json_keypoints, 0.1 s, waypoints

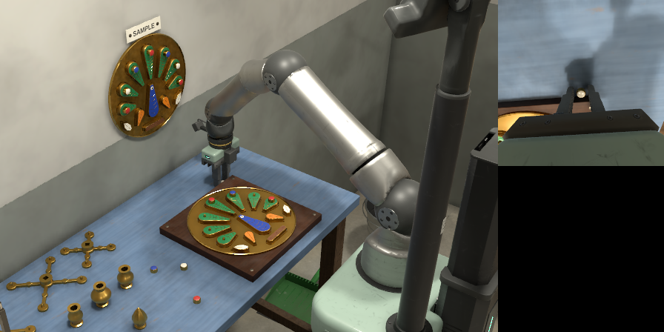R 637 -145 14, 0 0 -100, -1 -100 0, 27. Camera -382 1093 1124, 50 -67 -55, -80 -60 0
{"arm": {"points": [637.7, -144.7, 134.2, 637.5, -121.4, 14.1, 637.2, -168.3, 14.2]}}

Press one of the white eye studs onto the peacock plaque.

{"arm": {"points": [637.1, -145.3, 134.2, 637.4, -134.8, 14.2, 637.1, -154.8, 14.1]}}
